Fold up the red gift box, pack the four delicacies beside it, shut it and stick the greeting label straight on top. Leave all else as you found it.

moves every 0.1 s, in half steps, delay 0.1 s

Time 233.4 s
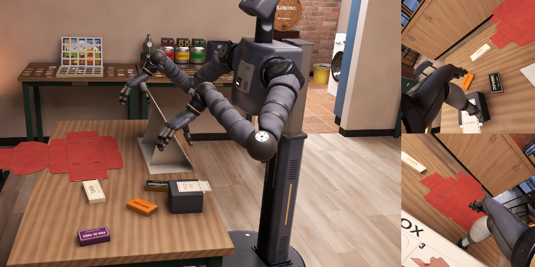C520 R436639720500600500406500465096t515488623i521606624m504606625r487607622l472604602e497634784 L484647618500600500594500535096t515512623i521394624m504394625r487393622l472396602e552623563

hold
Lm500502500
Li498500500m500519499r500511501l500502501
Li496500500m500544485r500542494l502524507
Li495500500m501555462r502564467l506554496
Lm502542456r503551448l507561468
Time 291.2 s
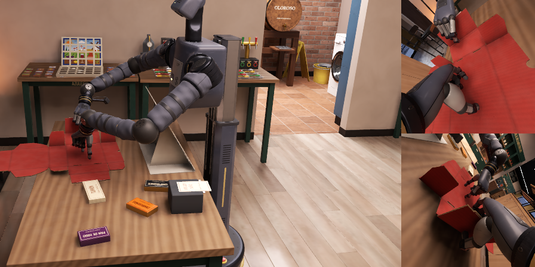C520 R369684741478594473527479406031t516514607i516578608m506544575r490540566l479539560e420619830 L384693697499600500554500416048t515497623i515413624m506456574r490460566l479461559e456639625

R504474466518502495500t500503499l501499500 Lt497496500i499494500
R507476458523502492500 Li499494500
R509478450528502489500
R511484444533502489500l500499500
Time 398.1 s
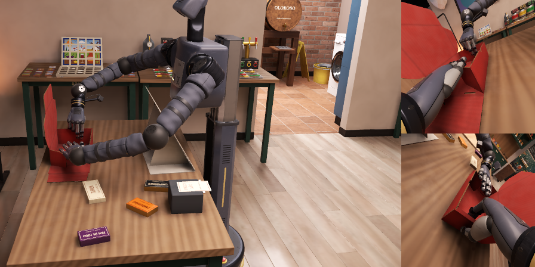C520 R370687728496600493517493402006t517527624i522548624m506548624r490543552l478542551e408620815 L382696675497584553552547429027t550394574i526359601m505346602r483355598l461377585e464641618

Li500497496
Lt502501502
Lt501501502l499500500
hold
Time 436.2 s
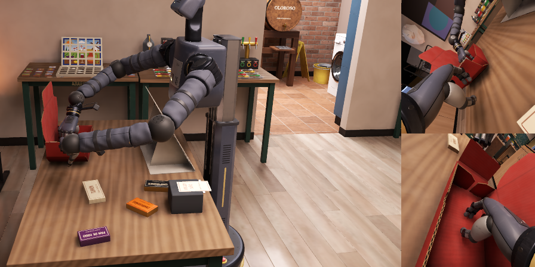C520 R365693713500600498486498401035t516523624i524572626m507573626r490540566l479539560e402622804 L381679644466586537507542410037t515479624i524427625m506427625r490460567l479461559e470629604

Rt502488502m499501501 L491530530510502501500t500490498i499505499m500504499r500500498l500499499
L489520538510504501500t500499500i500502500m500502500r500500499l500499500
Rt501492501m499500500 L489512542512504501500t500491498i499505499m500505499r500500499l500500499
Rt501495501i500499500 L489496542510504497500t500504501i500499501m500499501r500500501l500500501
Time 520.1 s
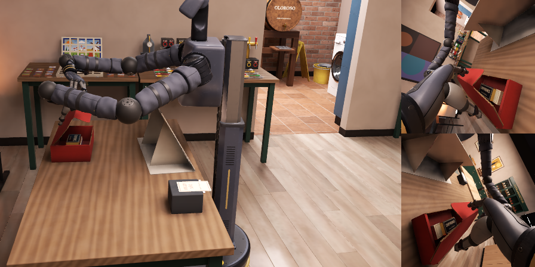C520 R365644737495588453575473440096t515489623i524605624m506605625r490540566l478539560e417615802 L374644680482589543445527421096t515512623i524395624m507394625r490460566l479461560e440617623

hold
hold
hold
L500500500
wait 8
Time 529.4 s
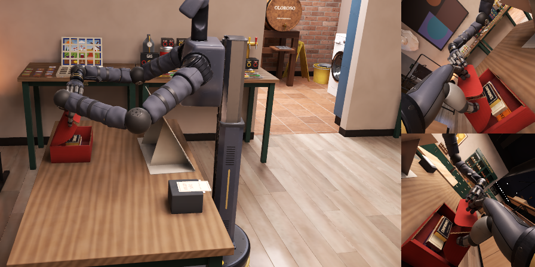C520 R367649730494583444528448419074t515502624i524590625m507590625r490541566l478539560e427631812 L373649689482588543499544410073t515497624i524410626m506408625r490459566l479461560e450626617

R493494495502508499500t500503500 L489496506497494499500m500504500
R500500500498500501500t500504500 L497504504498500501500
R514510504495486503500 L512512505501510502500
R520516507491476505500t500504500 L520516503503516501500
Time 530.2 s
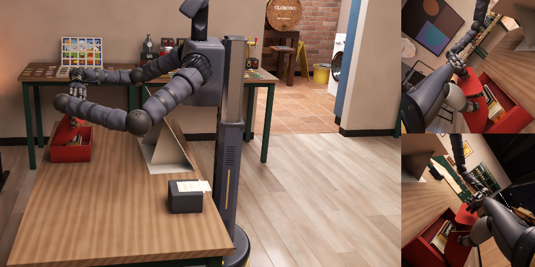C520 R371652731502579439544444429072t515504624i524590625m507590625r490541566l478539560e427632808 L378652689486587547487546412070t515495625i524410626m506410625r490459566l479461560e451629618

R516520509495474503500 L520520503499516503500t500497500m500502500
R512514505496482502500 L514514501499512503500
R504506500500492500500
R502500499 Lm500500501
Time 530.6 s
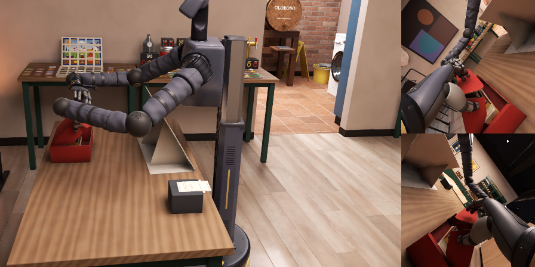C520 R375656733510577437555443439071t515504625i524590625m507590625r490541566l478539560e425631804 L381656689489587549478546414070t515495625i524410626m506411625r490459566l479461560e451630619

Rt499501500 Lt500497500
Rt499498500i500504500m500503500 Lt499500500i500498500m501497500
R494494497500514496500t499494500i500506500m500505500 L502498499502492504500t500504500i500495500m501493500
R486488494499530489500t499494499 L504494498503482510500t500505500m501493500
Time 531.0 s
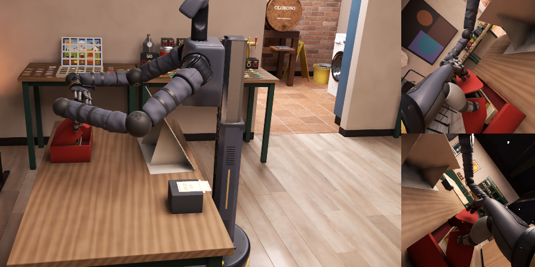C520 R374655732510577438554443438074t515503625i524592626m507592625r490541566l478539560e426632805 L381656689489586549478546414073t515497625i524408626m506410626r490459566l479461560e452630618

R484484495500538487500t499495499e523516538 L507492496503476514500t499505500
R484484495501540486500t500498500e525514541 L509490495503476514500t499503500
R485486497500536487500e523514535 L509490495503474514500m499500499
R486492496499532489500 L507492496502472517500
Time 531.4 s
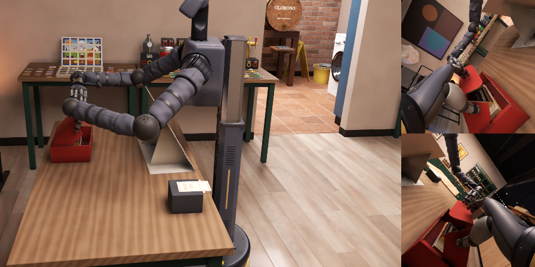C520 R370652731500577437529439426084t514497624i524596626m507595625r490541566l478539560e430635813 L382654688472584547489546412084t515503625i524405626m507404626r490459566l479461560e462631611

R496504497502520495500 L509494495502470517500t500499500e552492465
R507516501504508498500 L513498495502470517500
R515522503507502501500 L523502497499478512500
R523524506510502501500 L533506503496488505500
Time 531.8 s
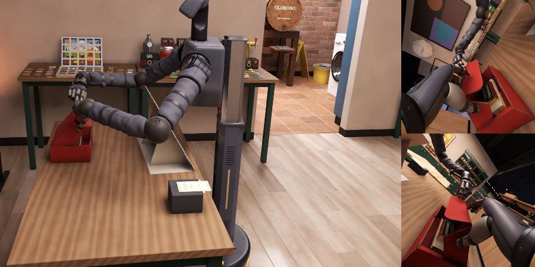C520 R370654731496579438517440422083t515497625i524596626m507595625r490541566l478539560e434637816 L384653687452578540503547412083t515502625i524405626m506404625r490459566l479461560e473629604

R523516506520504503500 L541510508487492498500
R521508505531504504500 L543516509484492495500
R515500503536504503500 L541520508481490494500
R514500501536504503500 L535526506478490494500
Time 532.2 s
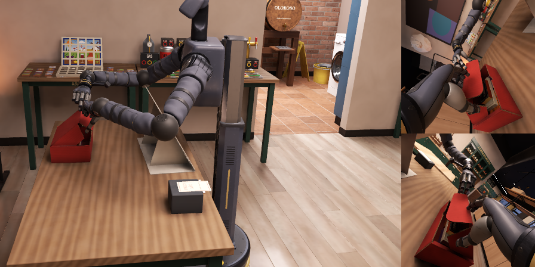C520 R375657732492588453516455412084t515497625i524596626m506597625r490541566l478539560e434633821 L392656688451582529510538408083t515502625i524405626m506404625r490459566l479461560e476623600

R512498501534504504500 L523536506475490491500
R510498501531504504500m500499501e480460506 L511544503475488491500
R505498502522504502500 L504530503483490493500
L500512500
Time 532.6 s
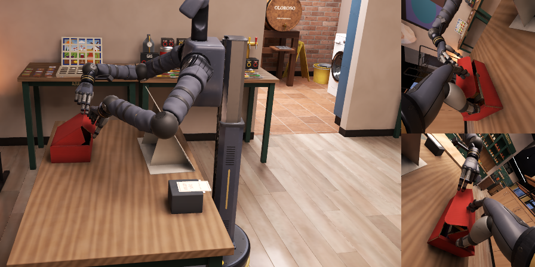C520 R377657734488596476514478403084t515497625i524596626m506597625r490541566l478539560e431626823 L397664688454588510519520404083t515502625i524405626m506404625r490459566l479461560e474624601

Rm500498500
Rm500497500
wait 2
L500498500
R502498499
Rm500498499 L501498502
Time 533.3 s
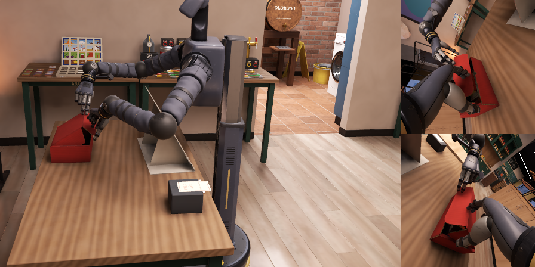C520 R377657733488597478513479403083t515497625i524596626m506595626r490541566l478539560e430626823 L397664688455589508520519404083t515502625i524405626m506404625r490459566l479461560e474624601

Rm500499499
hold
Rm500502500
L497502499498498501500
R501500502503500501500 L493512499496498500500
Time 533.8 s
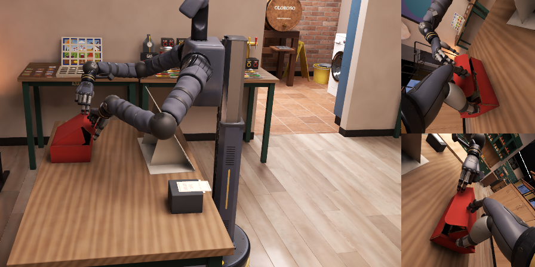C520 R377657733488597478513479403083t515497625i524596626m506595625r490541566l478539560e430626823 L397664688455589508521519404083t515502625i524405626m506404625r490459566l479461560e474624601

R503500501505500502500 L489518501496498497500
R503500501507500501500 L486520499496498497500
R503502501506500499500 L483520498497498499500
R503502501506500499500 L482518496
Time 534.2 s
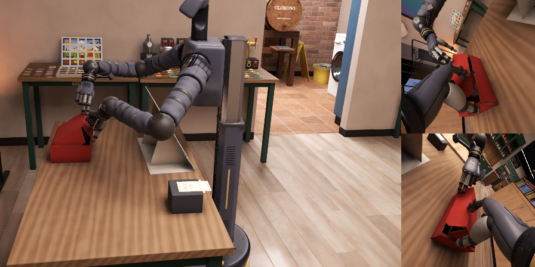C520 R377656734488598482513483402084t515497625i524596626m506596625r490541566l478539560e430625823 L394668688455589505522516404083t515502625i524405626m506404625r490459566l479461560e471627603

R503502501505500502500m501500501 L484514495m500500501
R502500499503500501500 L490508499m500501501
hold
hold
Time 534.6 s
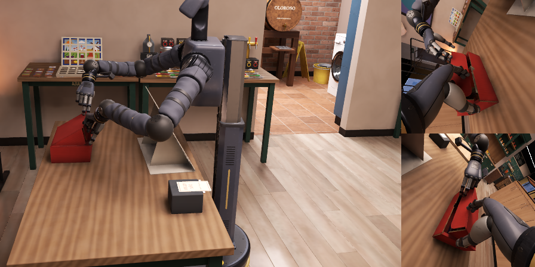C520 R378657734488598484513486402084t515497625i524596626m506596626r490541566l478539560e429624823 L392670688455589505522516404083t515502625i524405626m507404625r490459566l479461560e471627604

R505516502 L503510501
R513530502m500499500 L510518501500498500500
R515536503 L514520504
R514536504 L515512503
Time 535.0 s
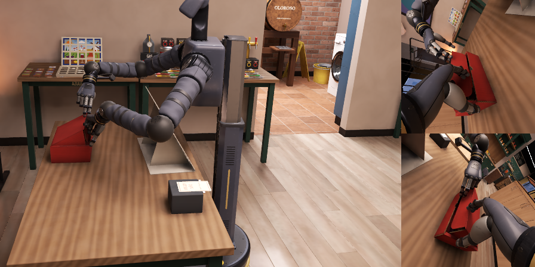C520 R380661734488598484513486402084t515497625i524596626m506596626r490541566l478539560e431626824 L393673688455589504523516404082t515502625i524405626m507405626r490459566l479461560e472628604

R511532503m500499500 L521498498
R508528502502498499500 L527484490
R505524502 L528472485
R505526502m501498500 L525468480
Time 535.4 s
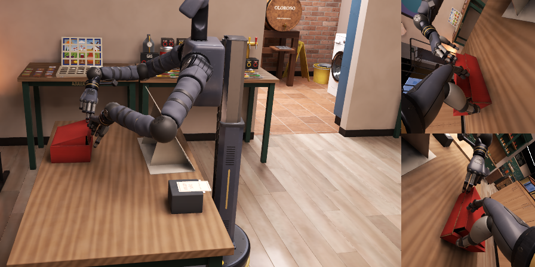C520 R382667735488598484514486402084t515497625i524596626m506597625r490541566l478539560e433629824 L398671687455589504523516404082t515502625i524405626m506405626r490459566l479461560e476626601

R504530500 L521468475
R503534501 L518466470
R503538501 L514468467
R503538501m500498500 L510472467
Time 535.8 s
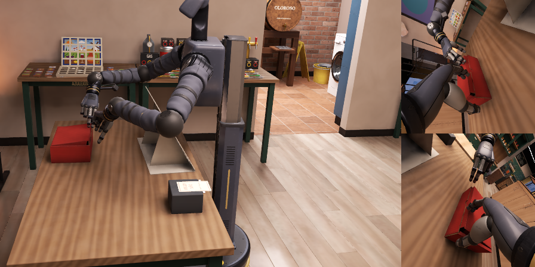C520 R383673735488598484514486402084t515497625i524596626m507597625r490541566l478539560e435632824 L403664681455589504523516404082t515502625i524405626m506405626r490459566l479461560e482618596

R501524502 L505484479
Rm499498500 L501496493
R500506500
hold
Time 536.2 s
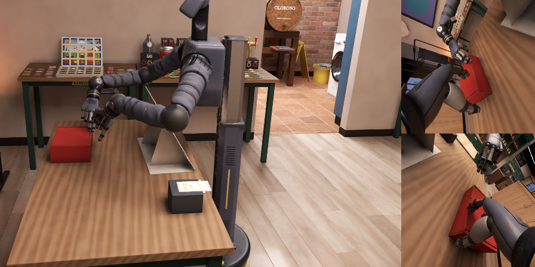C520 R383677735488598484514485402085t515497625i523597625m507596625r490541566l478539560e435633824 L404661677455589504523516404082t515502625i524405626m506405626r490459566l479461560e484615595

Ri501499500m500497500
hold
Ri501498500
L499502498
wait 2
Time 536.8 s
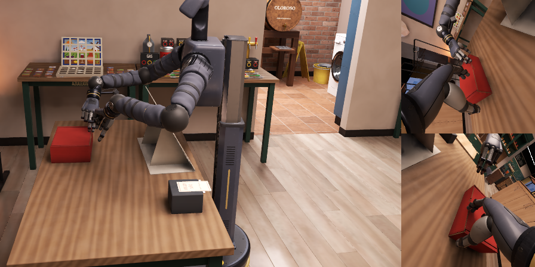C520 R383677735488598483514485402084t515497625i523596625m506596625r490541566l478539560e436633824 L404661677455589504523516404082t515502625i524405626m506405626r490459566l479461560e484615595

Ri501498501
hold
R501490502
R501460502m499499501 L497498499
R502428504m500501501e485464515 L493496492499504498500
R506410511i500501500m500502500 L489496483496510497500
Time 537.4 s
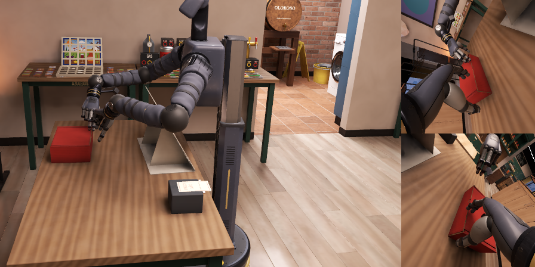C520 R383671735488598484514486402082t515497625i524595626m506594625r490541566l478539560e434630826 L403661677455589504523516404082t515502625i524405626m506405626r490459566l479461560e483615595

R509400518 L482494471496514497500
R511392521 L476492460499516498500
R512388523 L472492452499516498500
R514388522 L471492445498518501500
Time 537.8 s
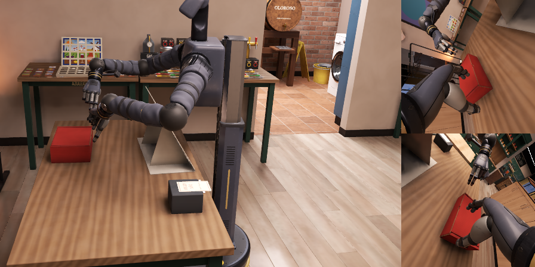C520 R385649739488598485514486402084t515497625i524596626m506596625r490541566l478539560e432620830 L399660670458590507513514402082t515502625i524405626m506405626r490459566l479461560e482613594

R514388522500500500500e492448518 L472492444499518503500e494494501
R513388525e492444515 L474494444501518502500e494498501
R513390525 L474496444501518502500e488504504
R512390523 L476498447503518501500e483508507
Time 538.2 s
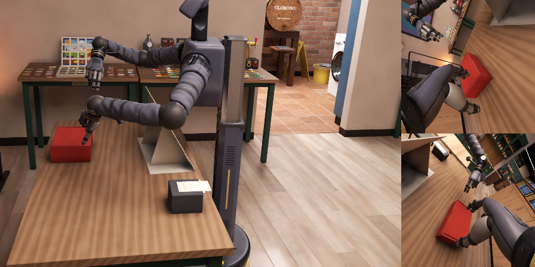C520 R388624744487598485514486402084t515497625i524596626m506596625r490541566l478539560e431609834 L393658658458590513499514401082t515502625i524405626m506405626r490459566l479461560e481613595

R509416518 L482496462503514501500
R505460509 L491498484
R501492502 L498500496500502500500
R500500500
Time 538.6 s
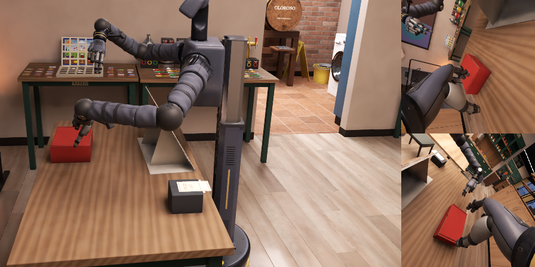C520 R390610747488598485514486402084t515497625i524596626m506596625r490541566l478539560e430603834 L390658651459589518491516402082t515502625i524405626m506405626r490459566l479461560e479614596

hold
B498500503
B492500512
B484500525
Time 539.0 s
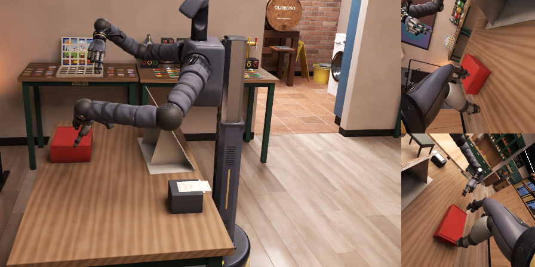C520 R390610747488598485514486402084t515497625i524596626m506596625r490541566l478539560e430603833 L391658651459589518491516402082t515502625i524405626m506405626r490459566l479461560e482614595

R505498497 B475499538
L507496496 B467499550
B460498558
R504498500 B455497566
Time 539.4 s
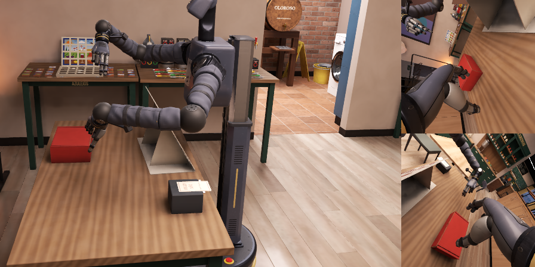C520 R401610732490598483526486405084t515497625i524596626m506596625r490541566l478539560e429603821 L413658637457589513503516401082t515502625i524405626m506405626r490459566l479461560e515614594

R503498501 L503498501 B452497571
B450497573
L503500501 B449496574
B449496575
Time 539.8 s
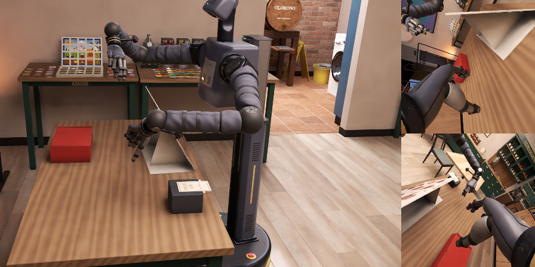C520 R424610710494598481547486413084t515497625i524596626m506596625r490541566l478539560e432603803 L457658620455589503525516404082t515502625i524405626m506405626r490459566l479461560e567614601

B452497570
L499498503 B456497562
B461498556
B468498547
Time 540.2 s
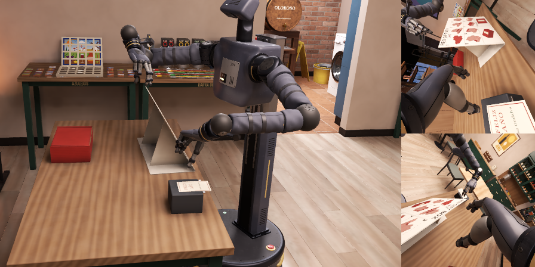C520 R451610695498598481564487424084t515497625i524596626m506596625r490541566l478539560e439603788 L503658614455589494544516412082t515502625i524405626m506405626r490459566l479461560e611614616

L496502500 B475499536
R496502500 L495502498 B483499524
L494502501 B492499511
R494502501 L494500501
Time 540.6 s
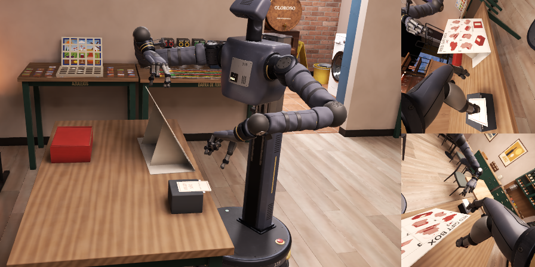C520 R465610690499598480571487431084t515497625i524596626m506596625r490541566l478539560e442603783 L524658615456589489553516417082t515502625i524405626m506405626r490459566l479461560e627614625

hold
R497502499
hold
hold
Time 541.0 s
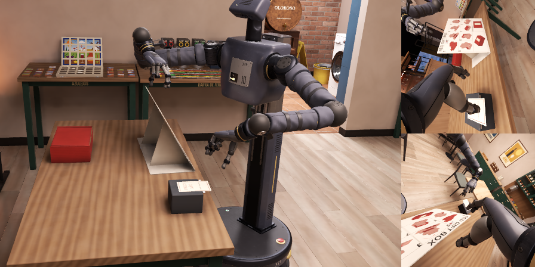C520 R463610690500598480571486431084t515497625i524596626m506596625r490541566l478539560e442603783 L522658614456589489553516416082t515502625i524405626m506405626r490459566l479461560e627614625

hold
hold
hold
L500500500
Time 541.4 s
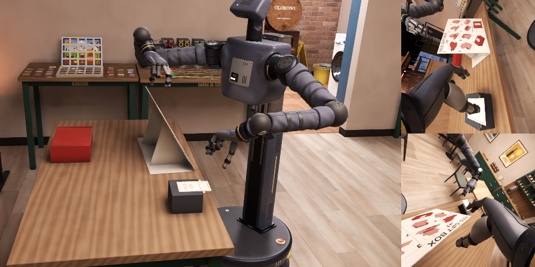C520 R464610690500598480571486431084t515497625i524596626m506596625r490541566l478539560e442603783 L523658614456589489553516417082t515502625i524405626m506405626r490459566l479461560e627614625

Lt500499500i500501500m500501500 B500500500
L501508502484504500500t500491500i500509500m500510500
L501520502463512499500t500489500i500511500m500511500
L504528500454516500500t500489500i500511500m500512500
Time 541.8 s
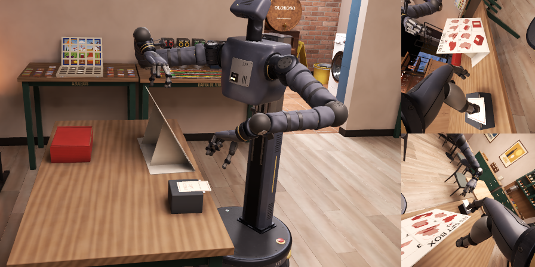C520 R464610690500598480571486431084t515497625i524596626m506596625r490541566l478539560e442603783 L523659614456588483551508414072t515497625i524410626m506410626r490459566l479461560e628613625

L504530500452518499500t500490500i500511500m500512500
L506530499450520500500t500490500i500511500m500512500
L508532498452520499500t500490500i500512500m500512500
L509532500453522498500t500491500i500506500m500506500
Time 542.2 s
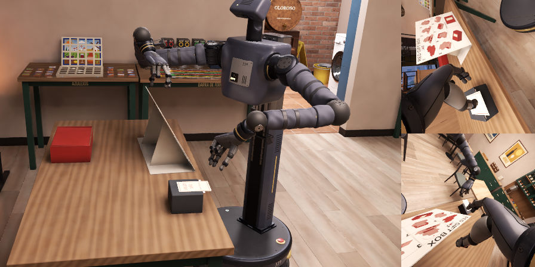C520 R464610690500598480571486431084t515497625i524596626m506596625r490541566l478539560e442603783 L524665613452577458538475411045t515484625i524424626m506425626r490459566l479461560e630613626

L509530500453524498500t500500499i500501500m500501500
L510528497453524498500t500496499i500504499m500504499r500500499l500500499
L512528496453524498500t500497500i500502500m500501500r500501500l501500500
L511526494453526498500t500495500i500503500m500503499
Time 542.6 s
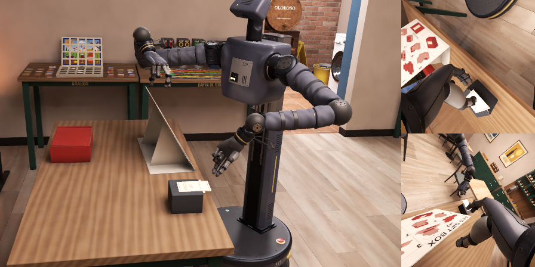C520 R464610690500598480571486431084t515497625i524596626m506596625r490541566l478539560e442603783 L525671612444560443522444420034t515479624i524430625m506431625r490459565l478461559e632613627

L510524493455526497500t500501500i500500501m500499500
L508522489455526497500t500499500i500500499
L506520490455526497500i500500499
L503516489454528500500
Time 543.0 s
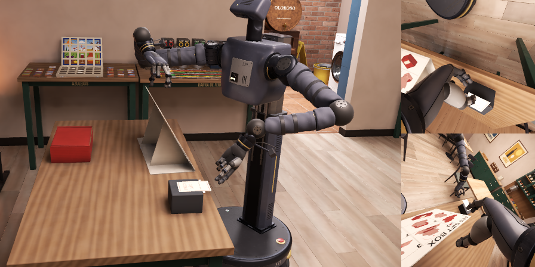C520 R464610690500598480571486431084t515497625i524596626m506596625r490541566l478539560e442603783 L527676610433540438507419441031t515477624i524431625m506431625r490460566l479461560e634614628

L502514487455528501500
L500510484455528501500i500500501
L499508482456528499500
L498506483457528500500
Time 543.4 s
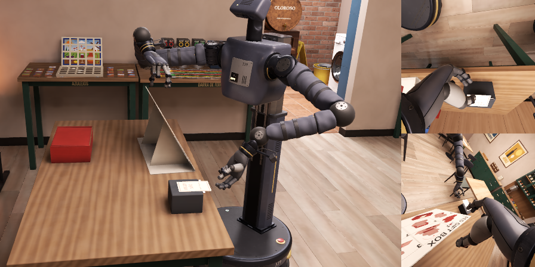C520 R464610690500598480571486431084t515497625i524596626m506596625r490541566l478539560e442603783 L527678607420519444497404471030t515476624i524431625m506431625r490460566l479461560e636616630

L493504483458528502500
L494502489469520501500
L498500496487508500500
hold
